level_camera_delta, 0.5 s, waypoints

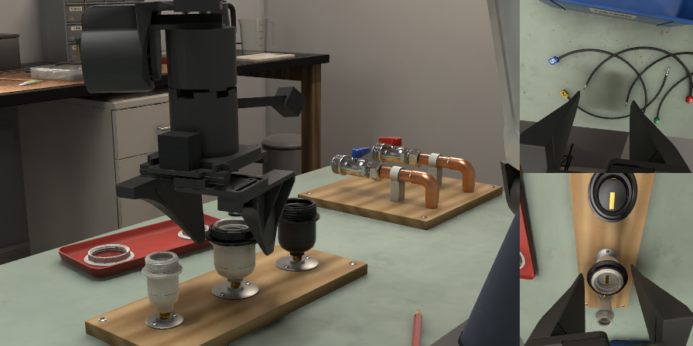R -28 223 671, 0 100 1, 89 0 -46, 70. L -377 175 415, 4 100 -2, -71 1 -71, 75. Camera 288, 0 24 97, 100 2 0

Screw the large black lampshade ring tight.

R500499498499397498481 L500500500
